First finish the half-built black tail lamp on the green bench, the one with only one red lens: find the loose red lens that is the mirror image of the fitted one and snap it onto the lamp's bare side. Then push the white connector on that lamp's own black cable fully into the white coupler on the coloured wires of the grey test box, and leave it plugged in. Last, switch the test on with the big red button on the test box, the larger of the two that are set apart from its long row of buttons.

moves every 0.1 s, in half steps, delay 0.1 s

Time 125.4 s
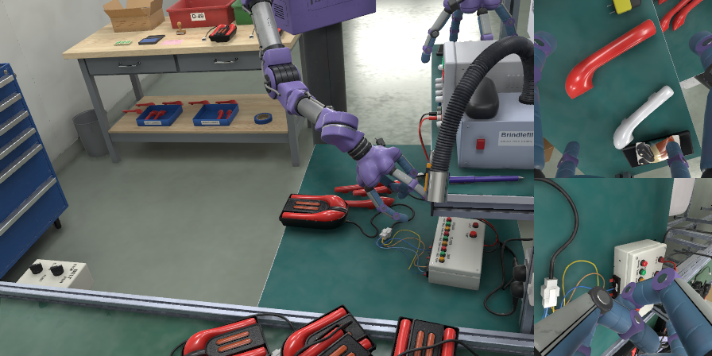C532 R568703532566570474516453413054t500535618i489501638m500610679r456500686 L610624573500600500400500494196t500610679i610500679m500390679r390500679

R550490523530534461500i493499488r512500498
R554492524532534461500t500499504i493499488r512500498
R554494522532536461500i493500488r512500498
R558494518530536461500r512500497
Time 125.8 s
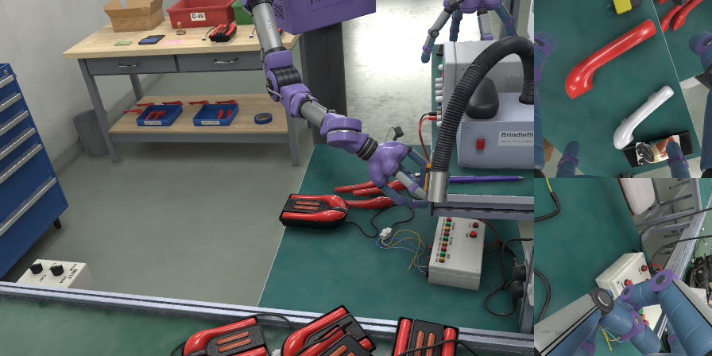C532 R580701536577556469481474405054t500536617i488501638m500610679r470500684 L610624573500600500400500494196t500610679i610500679m500390679r390500679

R565496517530536461500t500498505i493499488r512500496
R571496513530534461500i493499488r512500496
R573500511530534461500i493499488r511500496
R568500505526530466500i493499488r511500496
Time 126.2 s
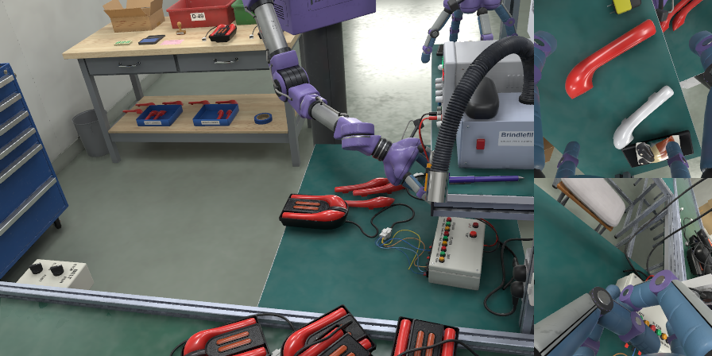C532 R595699538582540459454505411054t500536618i487500636m500610679r485500680 L610624573500600500400500494196t500610679i610500679m500390679r390500679

R557502498519524474500t500499505i493500488r510500496
R544502484512516483500t500499505
R533506475505508492500
R527506467
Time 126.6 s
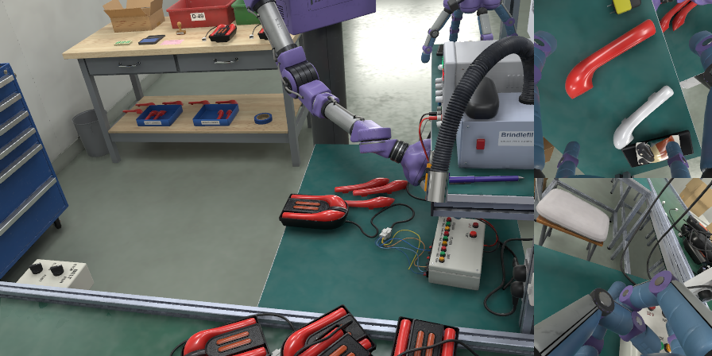C532 R605700534582533453445521419053t500537616i487501637m500610679r494500676 L610624573500600500400500494196t500610679i610500679m500390679r390500679

R526508462500500500500
R524508462t500497506i493499487
R519508468i493499488
R510504481
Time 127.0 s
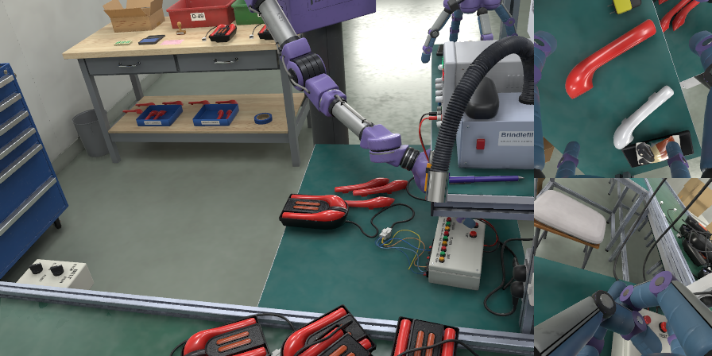C532 R610701527582533453445521419053t500537615i487501638m500610679r494500676 L610624573500600500400500494196t500610679i610500679m500390679r390500679

hold
R500502500
hold
Rt500498506i493499488
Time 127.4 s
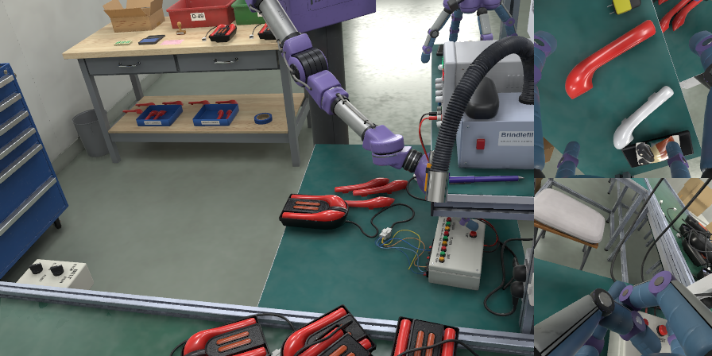C532 R610702526582533453445521419054t500536616i486501638m500610679r494500676 L610624573500600500400500494196t500610679i610500679m500390679r390500679

R500504500i493499488
R500510500
R500512500t500498506
R500510500
